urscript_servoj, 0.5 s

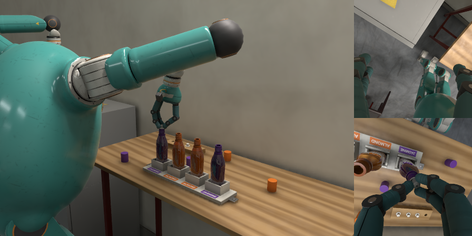R joints 120 79 -94 131 109 -65 -38, 360 -150 178, -8 19 -98, -33 92 21, 0, tips 0 -7 143, 12 12 147, -12 9 145. L joints 95 137 -61 131 -58 92 -39, 258 429 297, -1 0 -100, 49 -87 0, 126, tips 0 75 145, 12 -74 147, -12 -74 147. Torso joints 423. Base. Camera -402 -961 501, 69 67 -26, 70 -72 0
servoj([2.0961, 1.3771, -1.6487, 2.2898, 1.8945, -1.1385, -0.6612]) # right
rq_move(254) # right
set_thumb([0.000, -0.007, 0.143]) # right
set_index([0.012, 0.012, 0.147]) # right
set_middle([-0.012, 0.009, 0.145]) # right
servoj([1.6612, 2.3900, -1.0564, 2.2895, -1.0193, 1.6015, -0.6763]) # left
rq_move(0) # left
set_thumb([0.000, 0.075, 0.145]) # left
set_index([0.012, -0.074, 0.147]) # left
set_middle([-0.012, -0.074, 0.147]) # left
set_torso([0.423])
set_base([0.000, 0.000, 0.0000])

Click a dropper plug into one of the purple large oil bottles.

servoj([2.0696, 1.3135, -1.6181, 2.2153, 1.9529, -1.2230, -1.0920]) # right
rq_move(231) # right
set_thumb([0.000, -0.015, 0.144]) # right
set_index([0.012, 0.018, 0.147]) # right
set_middle([-0.012, 0.016, 0.146]) # right
servoj([1.6572, 2.3867, -1.0622, 2.2911, -1.0235, 1.5968, -0.6755]) # left
set_torso([0.425])
